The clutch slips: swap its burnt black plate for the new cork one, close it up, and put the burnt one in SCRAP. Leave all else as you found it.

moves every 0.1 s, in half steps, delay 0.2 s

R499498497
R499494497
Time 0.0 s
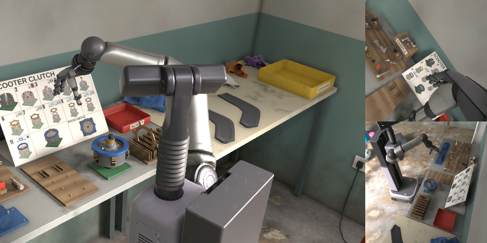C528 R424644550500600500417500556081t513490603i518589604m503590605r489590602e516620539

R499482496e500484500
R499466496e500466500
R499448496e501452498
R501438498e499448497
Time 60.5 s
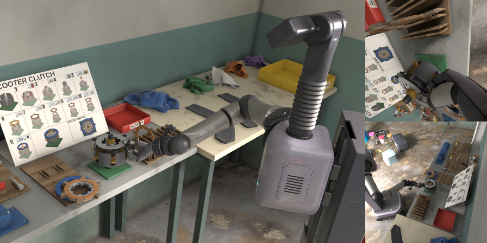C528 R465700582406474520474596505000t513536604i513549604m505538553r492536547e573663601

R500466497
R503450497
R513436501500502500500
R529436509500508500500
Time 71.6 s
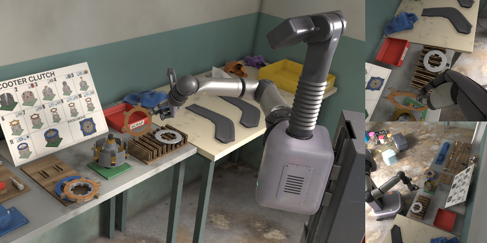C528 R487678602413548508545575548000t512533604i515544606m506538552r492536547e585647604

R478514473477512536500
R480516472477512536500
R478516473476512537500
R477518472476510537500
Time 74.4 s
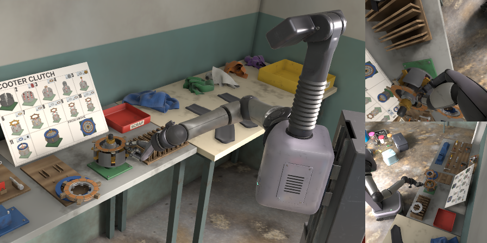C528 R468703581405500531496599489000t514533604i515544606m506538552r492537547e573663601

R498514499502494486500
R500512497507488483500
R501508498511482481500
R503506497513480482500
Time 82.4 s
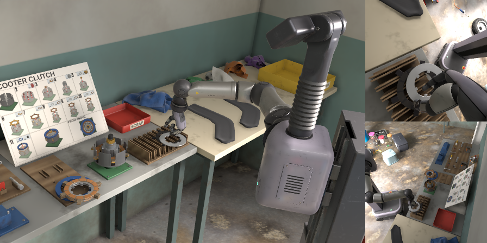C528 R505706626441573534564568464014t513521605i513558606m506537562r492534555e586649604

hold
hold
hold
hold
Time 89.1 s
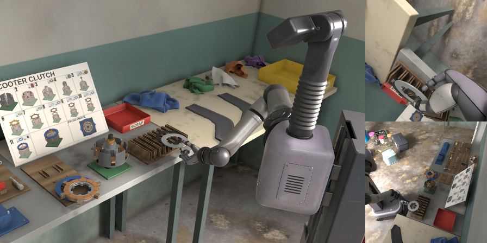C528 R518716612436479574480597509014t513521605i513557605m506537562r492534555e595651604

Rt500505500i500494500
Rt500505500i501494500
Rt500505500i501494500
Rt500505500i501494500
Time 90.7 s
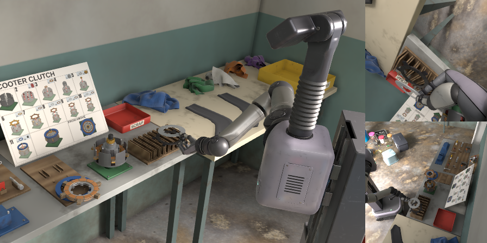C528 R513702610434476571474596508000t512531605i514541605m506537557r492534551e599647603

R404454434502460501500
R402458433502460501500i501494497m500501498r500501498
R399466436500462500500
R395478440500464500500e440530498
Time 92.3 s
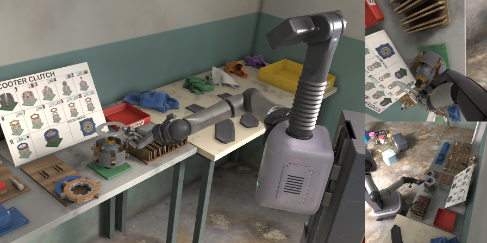C528 R464688582406476524474596492000t513531605i514541605m506538553r492536547e575657602

R503498497
hold
hold
hold
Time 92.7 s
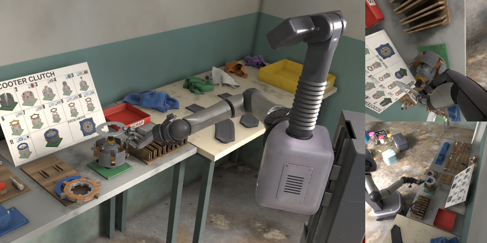C528 R465688582406476525474596492000t513532605i514541605m506538553r492536547e575657602

R500510497497498495500
R500522497495498488500
R500534497493498486500
R500540497496498489500
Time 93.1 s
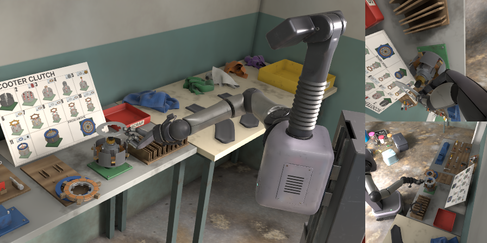C528 R465689582406477524475596491000t513532605i514541605m506538553r492536547e575656603

R500540497497500492500
R500536497498500493500
R498522499
hold
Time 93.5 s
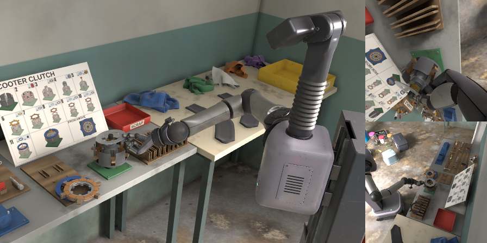C528 R464696582404485524482598488000t513532605i514541605m506538553r492536547e574657602

hold
hold
R501498498t503513495
R501500498
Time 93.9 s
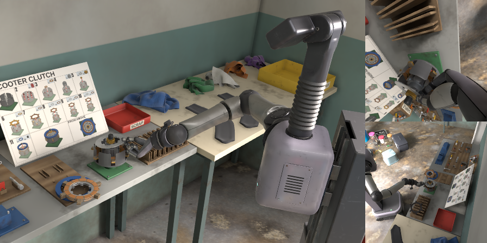C528 R464699582404487524484598488000t513532605i514541605m506538553r492536547e573658602

R501506498
R501512498499500502500
R500516497
R498514499
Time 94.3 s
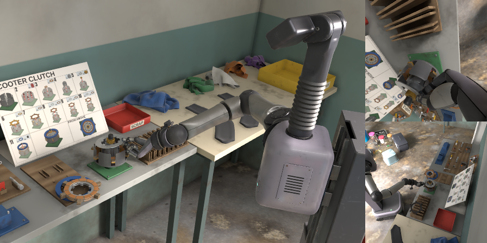C528 R464699582404487524484598488000t513532604i514542605m506538553r492536547e573658602

R498512499
R496508499
R496508499
R498510499
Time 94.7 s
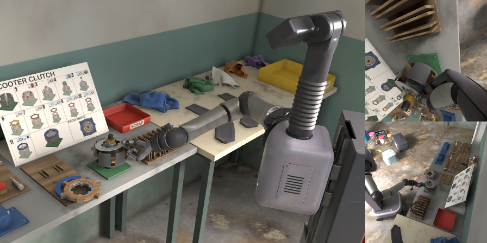C528 R464702582404487524483598487000t513532604i514542605m506538553r492536547e572660601

R503508497
R505504497
R507500495
R508498497
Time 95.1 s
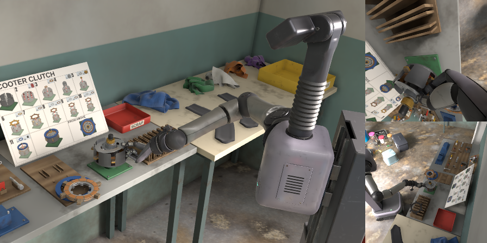C528 R464704582404487524483598487000t513532604i514542605m506538553r492536547e572660601

R508502497
R508506497
R507510495
R505510497500500497500
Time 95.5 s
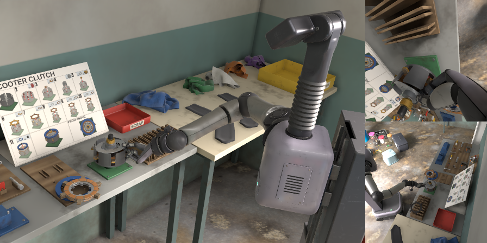C528 R465705582404487524483598487000t513532604i514542605m506538553r492536547e572660601

R505506497498500490500
R505502497496500483500t503513495
R505500497494500476500
R505500497495498475500
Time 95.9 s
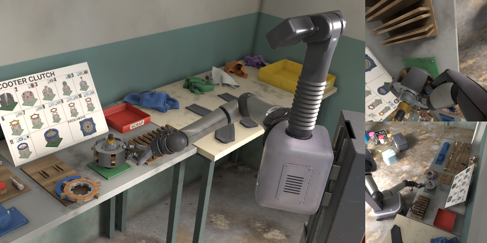C528 R465706582404489524485598487000t513533604i514542605m506538553r492536547e572660601

R505500497497498482500
hold
hold
hold
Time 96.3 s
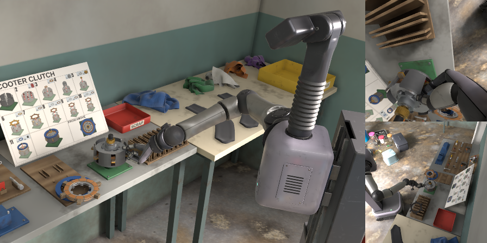C528 R465707582403502524498599484000t514533604i514543605m506538553r492536547e570658601

hold
R503498497502500494500t501506498i500497499
R503496497505498488500t500501500i500501500
R503492497507496483500t500498500i500502501
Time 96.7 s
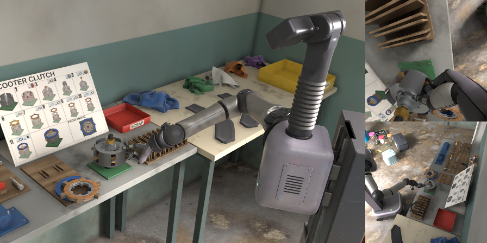C528 R465707582403504524500599484000t514533604i514543605m506538553r492536547e570657601

R501490498509496481500t500497500i500503501
R500490500510494479500t500497500i499504501
R499490502510494479500t500494500i499509500m500499502r500499502
R498492499510494477500t500496500i499509499m500499505r500499504
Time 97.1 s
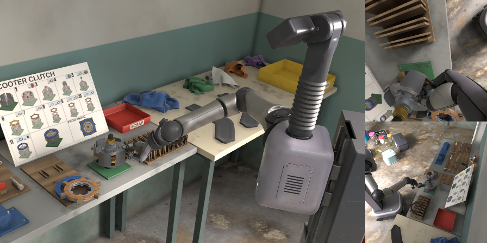C528 R465707582403513522510599488000t513530604i514545606m506538553r492536547e569656601

R498492499507496474500t499499500i499508497m500498506r500498505
R501496498501498469500i499508498m500500505r500499505
R507500498495500463500m500500504r500499504e477492493
R515500495493500465500i499508501r500500503
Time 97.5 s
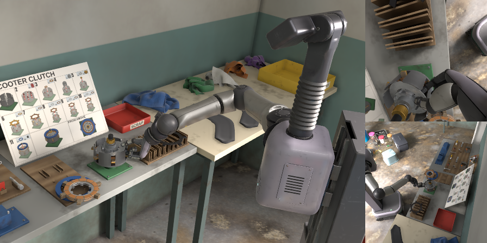C528 R465705582405526520525597494003t513527604i514549604m506536558r492534551e566654601

R524500494494500468500
R532496491496500478500i498506502m499500502
R538490490498500485500i499504502r500500501
R540484490i499501502
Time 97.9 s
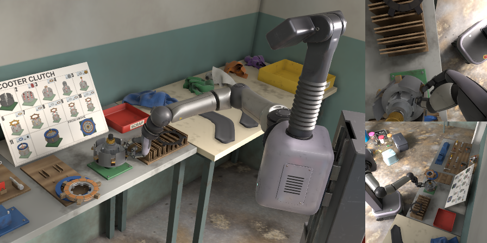C528 R468706582413545518544589491005t512527604i513554603m506536561r492534555e562652600

R540480490498500496500i500496501
R528484492i501494500
hold
hold
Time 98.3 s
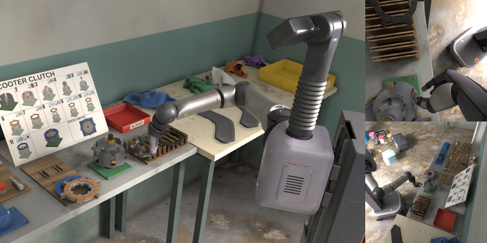C528 R475703580415550518549587490006t512527604i512556606m505536562r492534556e566650601

hold
R500500482502502504500t500495500i499504500
R499504459502504507500t500493500i499506500
R498510426504506511500t500494500
R495514400504508517500i500503500e455522482
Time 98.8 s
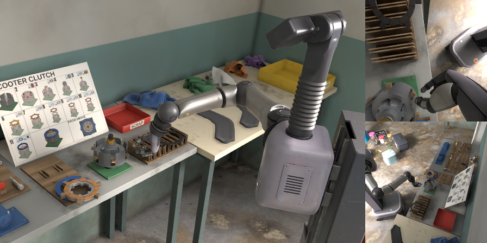C528 R476703579415549518548587490007t512526604i513553605m505536563r492534556e566650601

R490520387507510522500e443532474
R484524385508512528500e432538465
R476530391509512532500e426546454
R469536396511510536500
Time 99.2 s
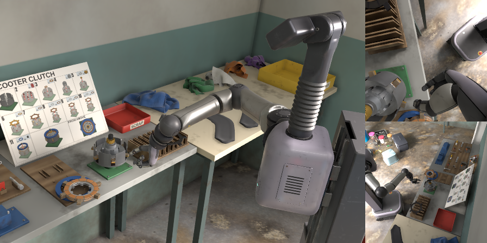C528 R475705564412541523540591490013t512521604i513557605m505537563r492534556e560653598

R465540400512510537500
R462542403514510539500
R459540413514510539500
R458540426514510539500
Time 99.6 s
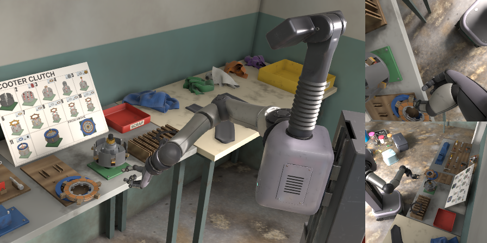C528 R470711546407520532519598494013t512521604i513557605m505537563r492534556e546662589

R457540449512508537500
R457538467514506536500
R464530484512504529500
R474522490508502521500
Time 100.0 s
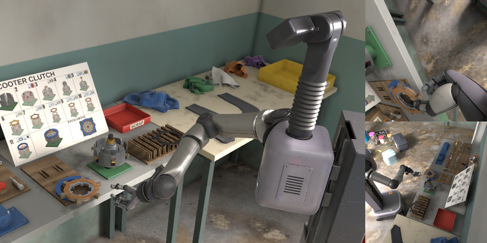C528 R461719532408492539493600503013t512521604i513557605m505537563r492534556e534674571

hold
R494504498
hold
hold
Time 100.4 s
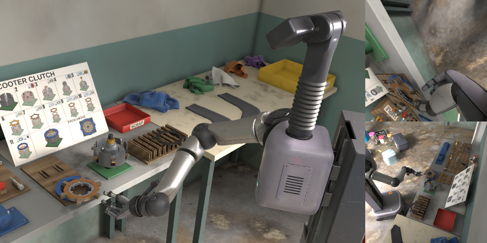C528 R456722531410480539481598508013t512521604i513557605m505537563r492534556e533677566

hold
R493498502502498501500
R483498507
R476498509
R474498509
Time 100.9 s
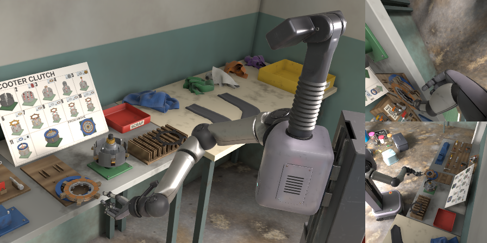C528 R455722531410479539481598508013t512521604i513557605m505537563r492534556e533677566

R474498509
R475498510
R476498509
R479498508
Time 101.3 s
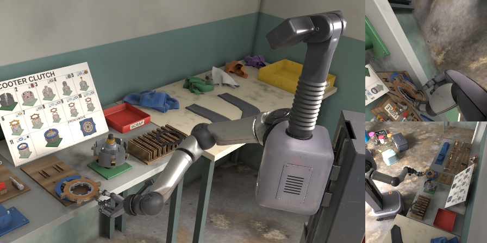C528 R451722533410479539480598508013t512521604i513557605m505537563r492534556e532676565

R488498505
hold
R498500499
hold
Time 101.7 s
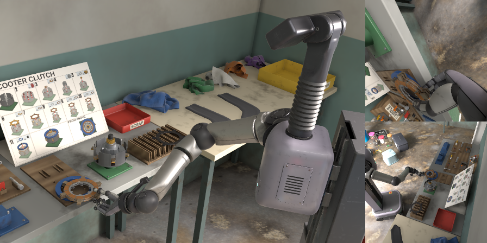C528 R447722535410479538480598508013t512521604i513557605m505537563r492534556e531676564

hold
R500498500500500497500t501504500i500497500
Rt500505500i500496500
R500496500500500497500t500505500i500496500
Rt500504500i500499500
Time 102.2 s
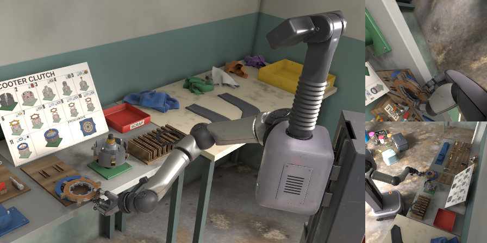C528 R447722535410480538482598508010t513524604i513555605m505536562r492534556e531675564

Rt500504500i500501500
Rt500504500
R501498498t500504500
Rt500504500
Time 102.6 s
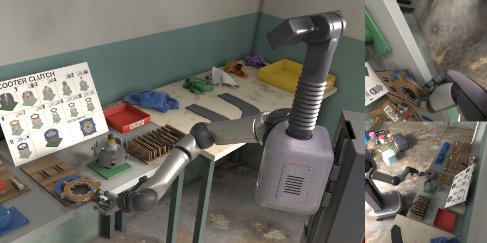C528 R447722535410481538482598508005t513528604i513556606m505536562r492534556e531675565

Rt500504500
Rt500503499i500496499
Rt501511496i501487496m500500498r500500498
Rt502520491i503478492m500500497
Rt504526487i505473488r500500497
Rt503525487m500500497
Rt503526487r500500498
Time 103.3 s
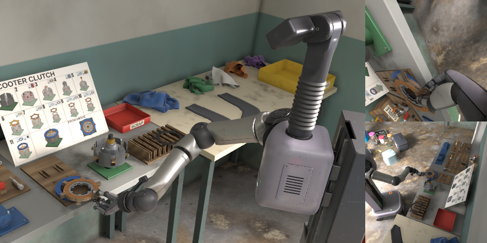C528 R447722535410481538482598508001t513532604i513553605m505537560r492534554e531675565

Rm500500497r500500498
Rr500500498
Rm500500497r500500498
R501494498500500500500r500500498
R501488498498500499500m500500498r500500498
R501476498m500500498r500501498
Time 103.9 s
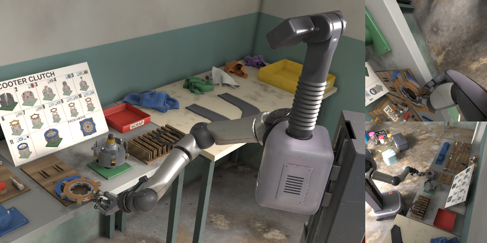C528 R447722535410481538483598508000t513532604i513553605m505537556r492534550e531675565

R501464498498500499500
R503442503m500501498r500501499
R506422508500498497500r500501499
R511402521e515456550
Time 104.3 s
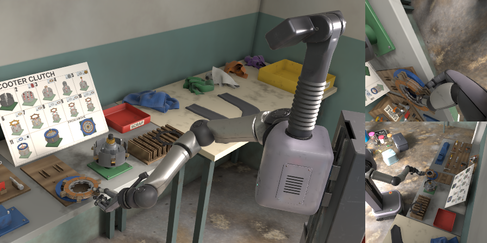C528 R447718535409483539484598507000t513532604i513553605m505537554r492535548e531674566

R515394534500496500500
R523400555502494501500r499501499
R532412576500490500500
R537424591500488500500
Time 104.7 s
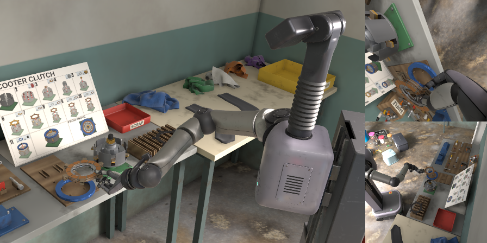C528 R450700541408484536486599506001t513532604i513553605m505538553r492536547e535664577

R539432601500486500500
R541450605500486500500
R544468608500486500500
R546486612502488501500
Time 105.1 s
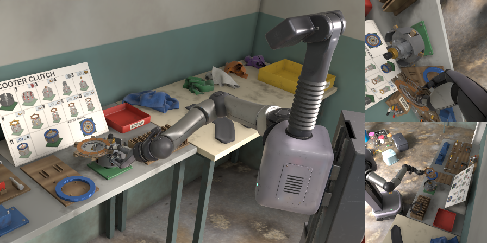C528 R455689556406485530486599505001t513532604i513553605m505538553r491536547e545657589

R544494610502488501500
R537498591502490501500
R528498565
R515498534500496503500
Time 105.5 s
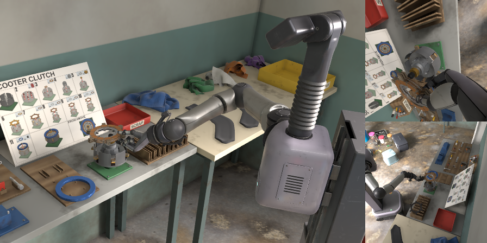C528 R463687578403486522486599503001t513532604i513553605m505538553r491536547e569651602

hold
hold
hold
hold
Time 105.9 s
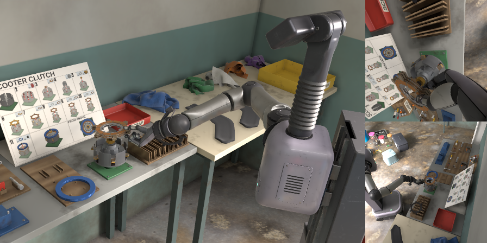C528 R465687582403485520485599503001t513532604i513553605m505538553r491536547e573650603

hold
hold
hold
hold
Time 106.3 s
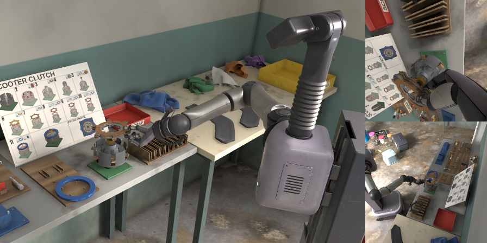C528 R465687582403485520485599503001t513532604i513553605m505538553r491536547e573650603

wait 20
Rt502526487
hold
hold
Rt503526487
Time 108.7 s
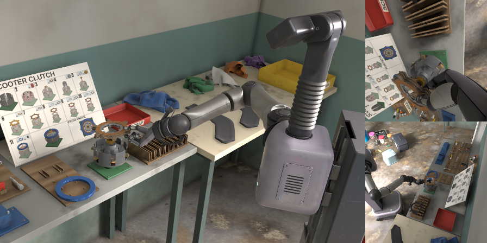C528 R465687582403485520485599503001t512532604i513553605m505538553r491536547e573650603

hold
R501504498501500498500
R501518498500500497500
R501538498500500494500
R501554498500500494500
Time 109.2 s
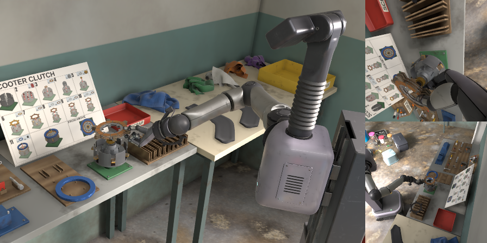C528 R465688582403486520486599503001t512532604i513553605m505538553r491536547e573650603

R501556498500500494500
R500546497500500494500
R500532497498500493500
R500520497498500490500
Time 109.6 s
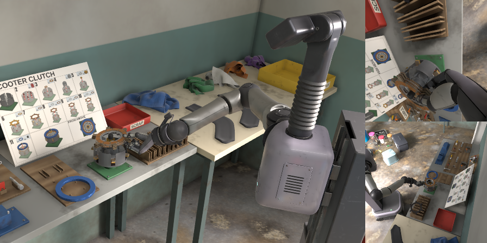C528 R465697582403490520490599503001t512532604i513553605m505538553r491536547e570653602

R498512499498500490500
Rt504526487
R498502499
R498502499
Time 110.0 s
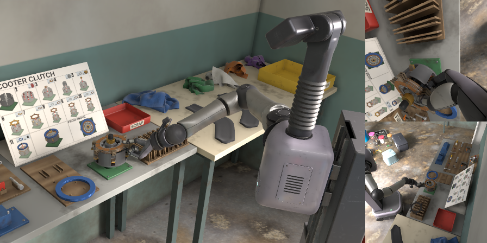C528 R465701582402496520496600501001t512532604i513553605m505538553r491536547e569653602

R498500499
R498500499
R498500499
hold
